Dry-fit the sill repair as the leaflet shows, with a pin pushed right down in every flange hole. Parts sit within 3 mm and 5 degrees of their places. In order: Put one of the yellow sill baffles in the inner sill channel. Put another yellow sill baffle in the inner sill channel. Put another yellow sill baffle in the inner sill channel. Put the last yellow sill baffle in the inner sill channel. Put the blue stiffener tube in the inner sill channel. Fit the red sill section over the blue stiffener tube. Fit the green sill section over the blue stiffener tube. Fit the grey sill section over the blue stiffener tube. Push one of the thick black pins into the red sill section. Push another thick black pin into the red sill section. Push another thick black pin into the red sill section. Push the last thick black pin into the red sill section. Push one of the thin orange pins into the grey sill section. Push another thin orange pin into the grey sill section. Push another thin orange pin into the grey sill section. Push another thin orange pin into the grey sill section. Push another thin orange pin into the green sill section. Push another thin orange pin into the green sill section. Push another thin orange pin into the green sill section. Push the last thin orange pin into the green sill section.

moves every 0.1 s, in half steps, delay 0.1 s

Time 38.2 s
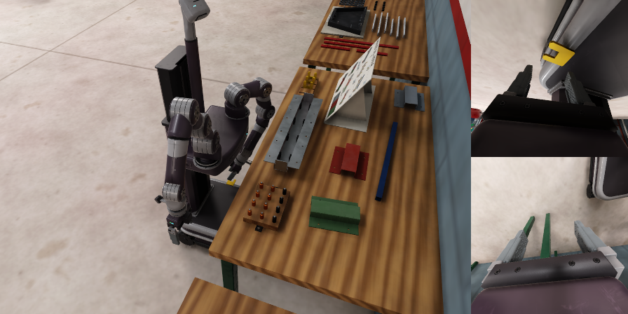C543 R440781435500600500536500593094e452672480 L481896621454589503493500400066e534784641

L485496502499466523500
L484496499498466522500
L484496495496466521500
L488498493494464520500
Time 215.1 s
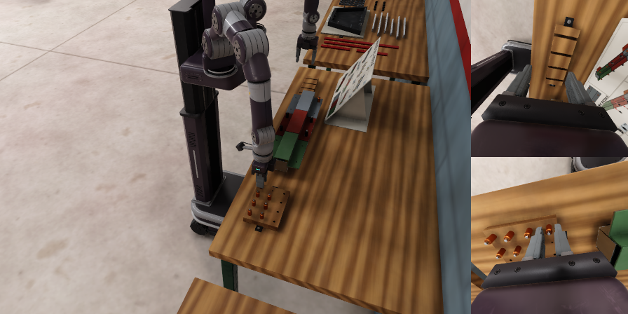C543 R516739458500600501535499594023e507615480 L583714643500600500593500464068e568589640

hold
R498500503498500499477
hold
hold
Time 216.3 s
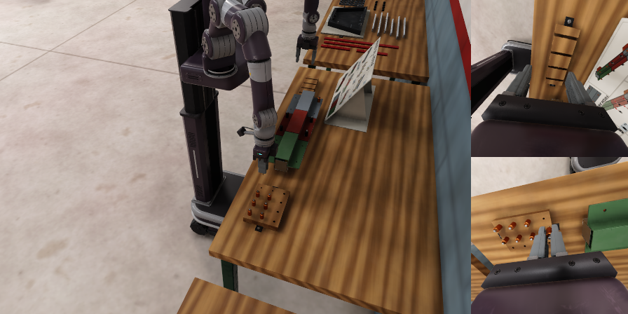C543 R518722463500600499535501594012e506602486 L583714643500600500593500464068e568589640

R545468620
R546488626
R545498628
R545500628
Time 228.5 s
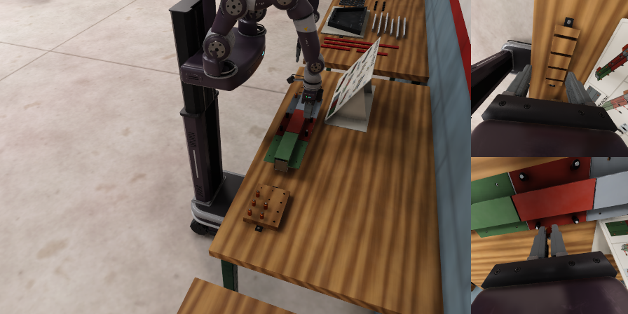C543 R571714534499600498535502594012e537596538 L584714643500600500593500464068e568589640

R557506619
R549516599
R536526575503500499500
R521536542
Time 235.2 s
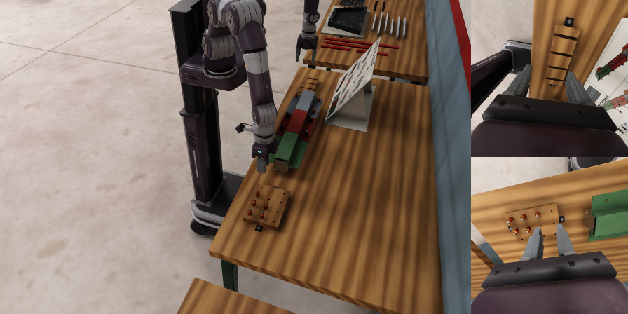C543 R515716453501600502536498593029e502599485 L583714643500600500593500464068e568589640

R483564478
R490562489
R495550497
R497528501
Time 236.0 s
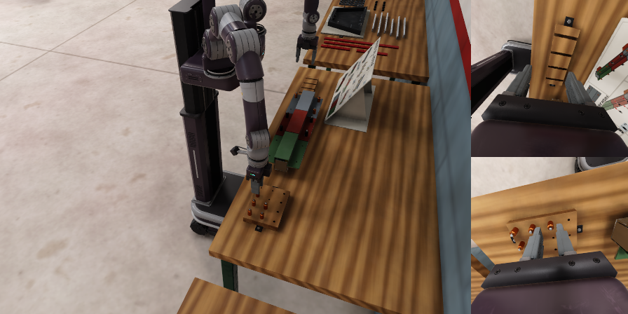C543 R511733447500600501536499593029e502613477 L583714643500600500593500464068e568589640

hold
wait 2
R500498504
hold
hold
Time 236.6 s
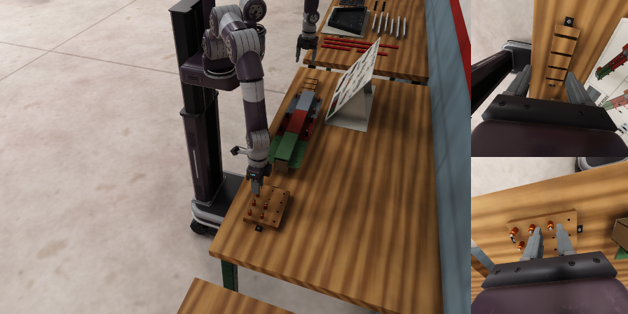C543 R512733447500600501536499593029e502613477 L583714643500600500593500464068e568589640

hold
R500524504
R501546506499500502494
R500540504
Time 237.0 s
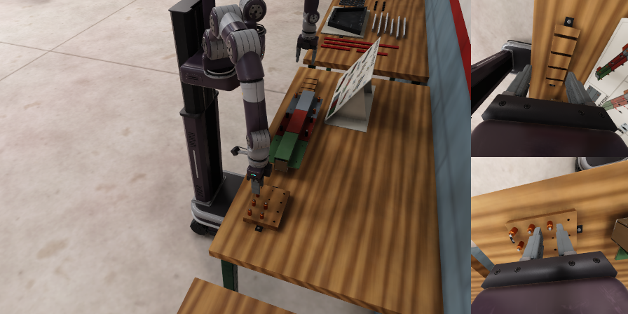C543 R512735447500600501536499593029e502615476 L583714643500600500593500464068e568589640

R499524502
hold
R498502503498500499477
hold
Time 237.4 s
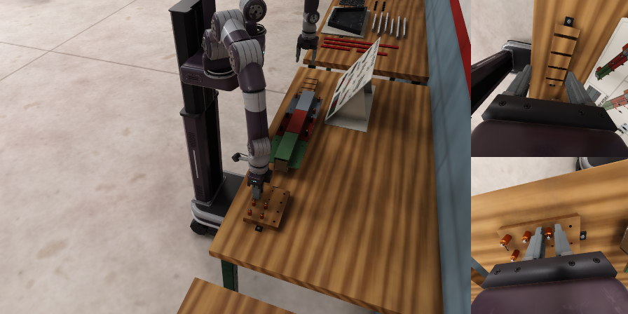C543 R512742447500600500536500593023e503621475 L583714643500600500593500464068e568589640

R498498503
hold
R498494503
R498470503
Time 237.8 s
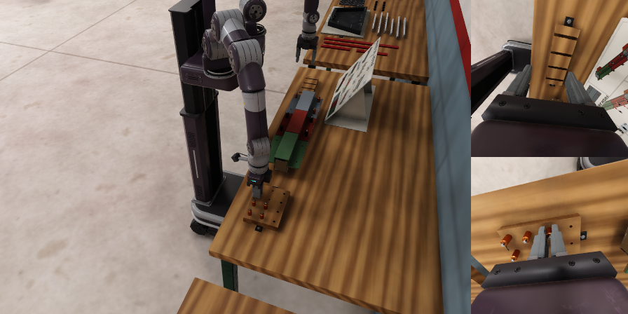C543 R512742447500600500536501593012e503621475 L583714643500600500593500464068e568589640

R501440506
R505406518
R513388536
R525400570
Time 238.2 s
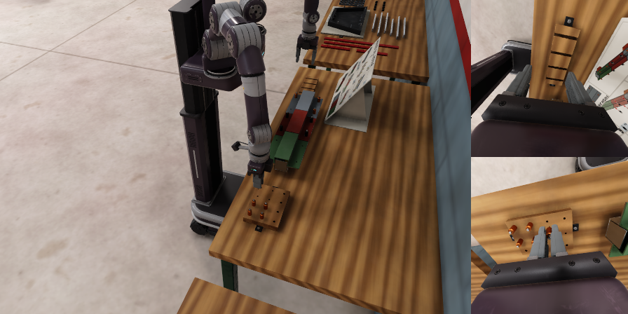C543 R513727449500600499536501593012e503610479 L583714643500600500593500464068e568589640

R536430601
R543464619
R548486627
R547496631
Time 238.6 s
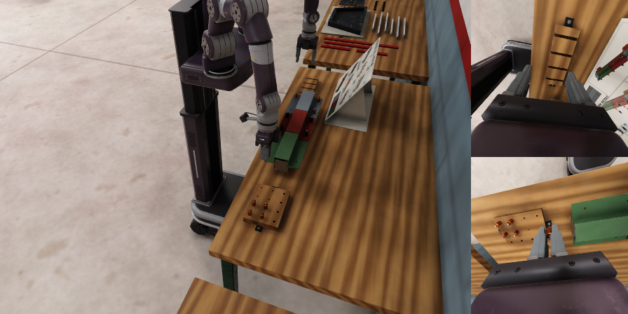C543 R521714471499600498536502593012e507594494 L583714643500600500593500464068e568589640

R546500630
R546500633
R547498631504500498500
R546498633
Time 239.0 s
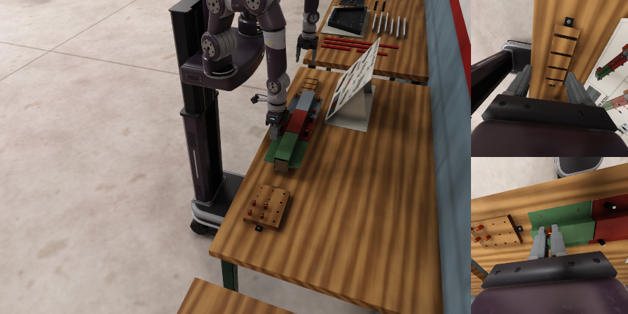C543 R531714498499600498536502593012e516590509 L584714643500600500593500464068e568589640

R546500633 L497498501
R547500631
R548500634
R548500634
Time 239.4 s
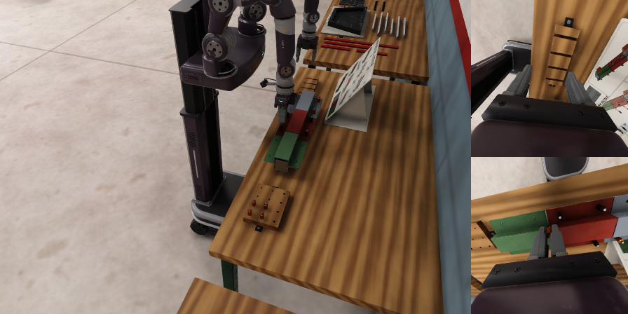C543 R542714525499600498536502593012e525589528 L584714643500600500593500464068e568589640

R546500633
R545502632
R542506625504500500500
R534516604
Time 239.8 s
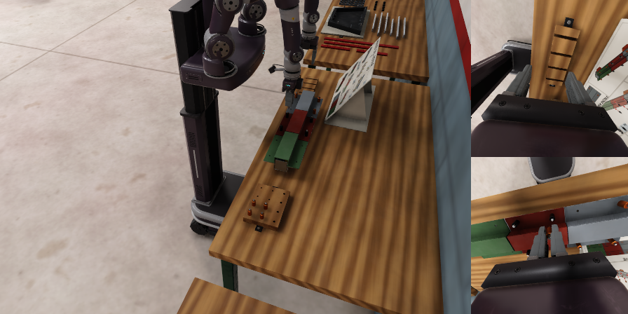C543 R552715553500600498536502593012e529591548 L584714643500600500593500464068e568589640

R525526580
R515536547
R505542518
R501528503
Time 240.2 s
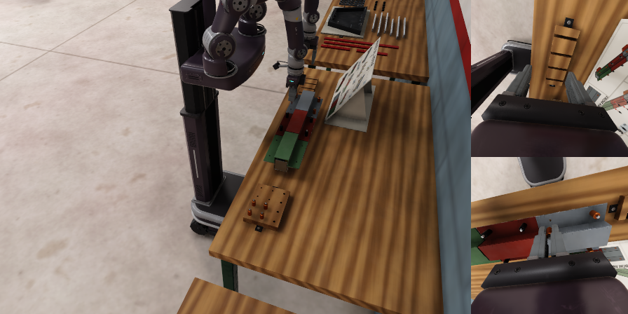C543 R557721567499600499536501593012e533597559 L584714643500600500593500464068e568589640

R500510500
R497500501501500498500
hold
hold
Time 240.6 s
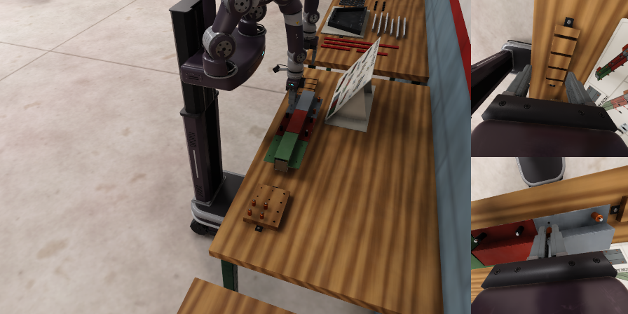C543 R557724567500600500536500593012e535601560 L583714643500600500593500464068e568589640

hold
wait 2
R498498496
hold
hold
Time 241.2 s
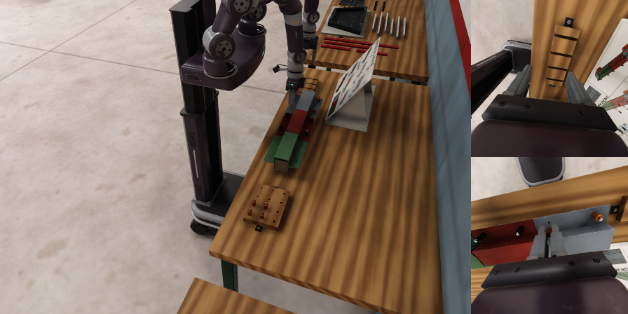C543 R557724567500600500536500593012e535601560 L583714643500600500593500464068e568589640

R498500499
hold
hold
hold
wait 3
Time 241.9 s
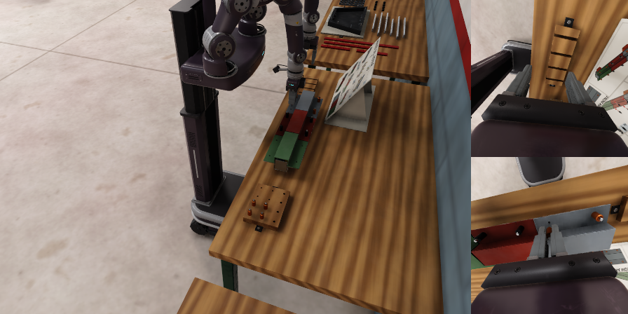C543 R558724567500600500536500593012e535601560 L583714643500600500593500464068e568589640

R493504500
R490510501
R493516500
R496520500
R497516498
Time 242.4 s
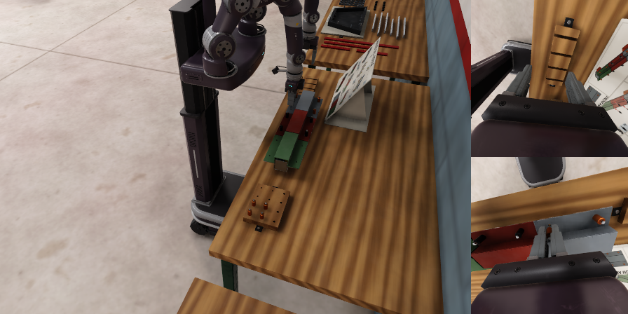C543 R557727567500600500536500593012e537604561 L584714643500600500593500464068e568589640

R497510498
R498504499
hold
hold
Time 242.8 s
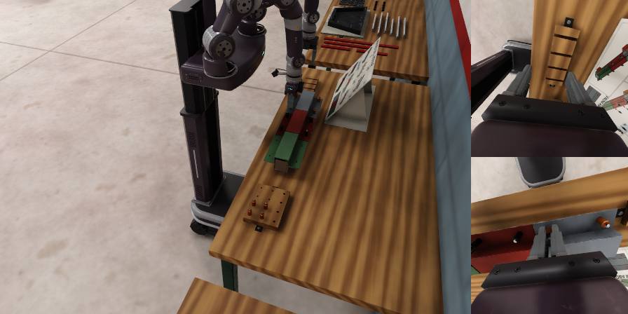C543 R557729567500600500536500593012e537605561 L584714643500600500593500464068e568589640

hold
R498508499
R497514498
R497510498
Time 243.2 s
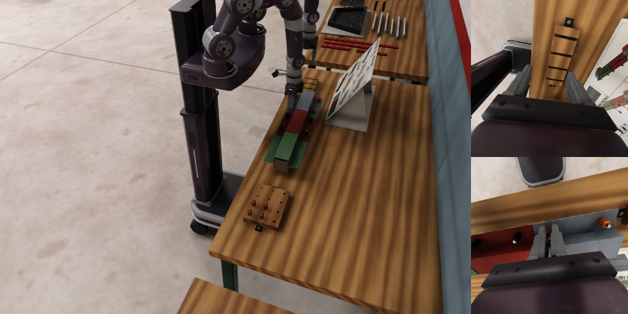C543 R557730567500600500536500593012e537605561 L583714643500600500593500464068e568589640

R498502499500500500511
hold
hold
hold
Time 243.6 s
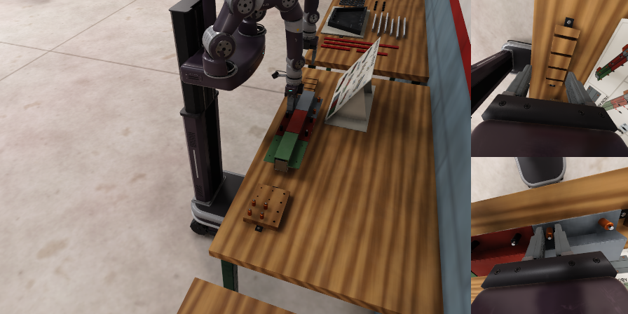C543 R557731567500600500536500593023e538607561 L583714643500600500593500464068e568589640

R496494500
R496472500e480480494 Le502500501
R496444495
R493412481
R487400461
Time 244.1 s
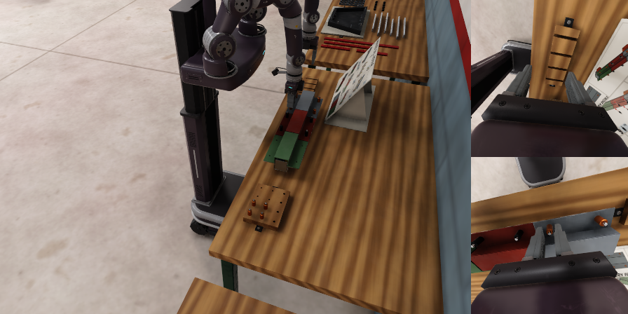C543 R557725567500600500536500593023e534602560 L584714643500600500593500464068e568589640

R476430421
R466472384
R463496368
R461500367497500501503
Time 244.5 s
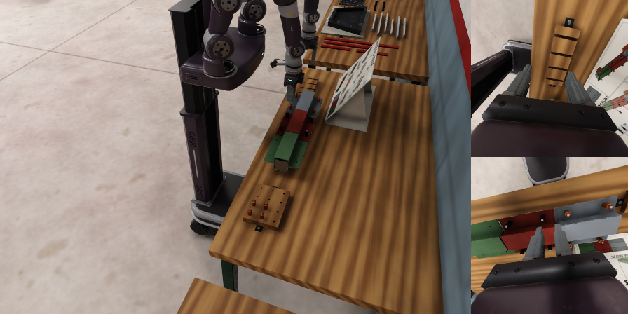C543 R552711552500600501536499593023e526589548 L583714643500600500593500464068e568589640

R461500367
R460498368
R458498367
R459500366
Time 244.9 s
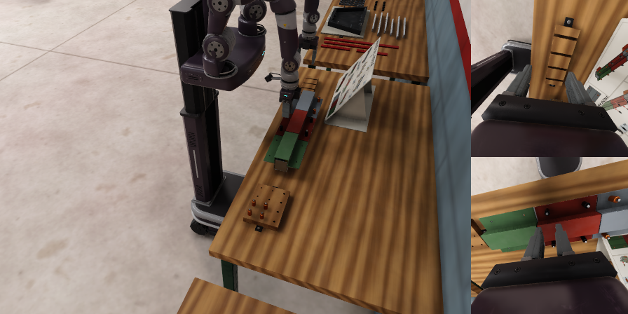C543 R545711524500600501535499593026e523588529 L584714643500600500593500464068e568589640

R459500366
R459500366
R459500366
R460498368
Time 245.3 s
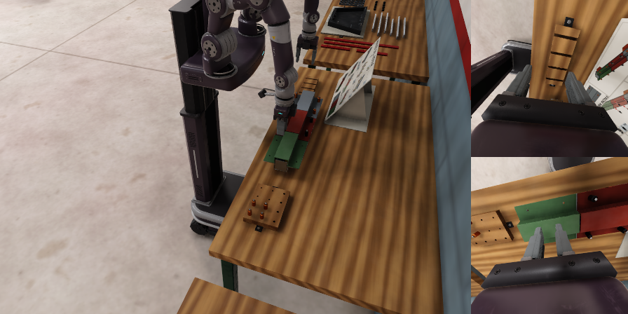C543 R537711496500600502536498593026e517589511 L583714643500600500593500464068e568589640

R460498368
R458498367
R460500368
R461500367497500501503
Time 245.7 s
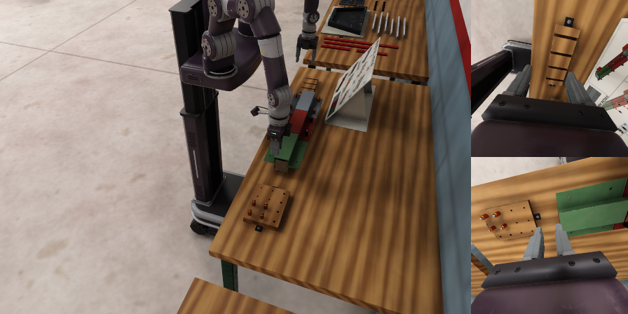C543 R529711468500600501536498593026e510593496 L583714643500600500593500464068e568589640

R463500368
R463506375
R470532408
R480558445
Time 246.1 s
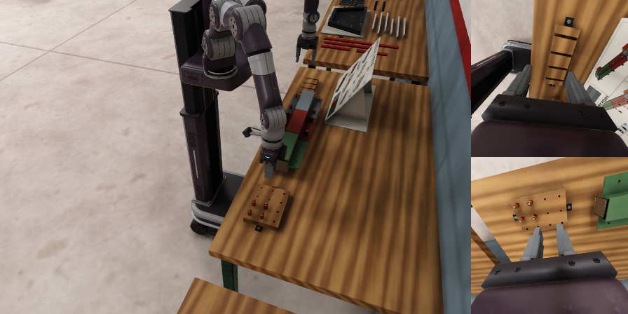C543 R521712441500600502535498593029e504601482 L583714643500600500593500464068e568589640

R491572473
R495572490
R497564498
R497550501
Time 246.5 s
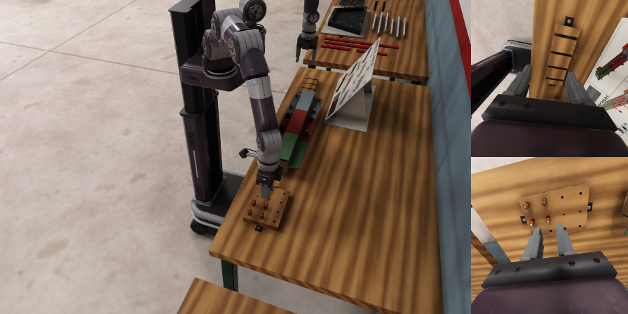C543 R518726433500600501536499593029e504615475 L583714643500600500593500464068e568589640

R499528502
hold
R499500502
hold
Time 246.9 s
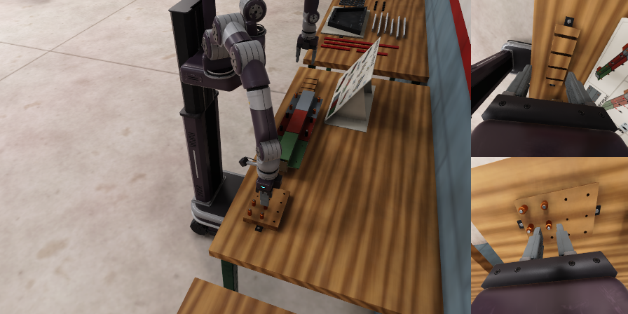C543 R518733433500600501536499593029e505621473 L583714643500600500593500464068e568589640

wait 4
R500496504
hold
hold
hold
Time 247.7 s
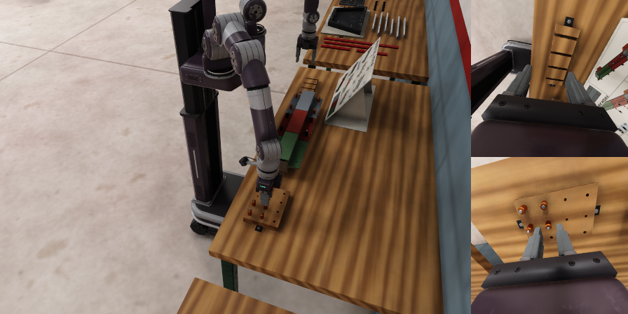C543 R518733433500600500536500593029e505620473 L583714643500600500593500464068e568589640

R497522501
R496544500497500501494
R496542502
R499524502
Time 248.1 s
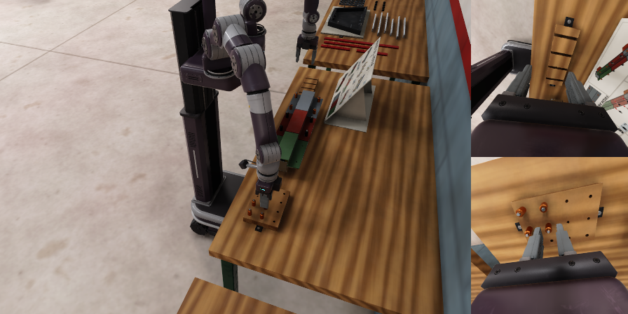C543 R518739433500600500536500593029e505626472 L583714643500600500593500464068e568589640

R499510502
hold
R499496502500500500475
hold
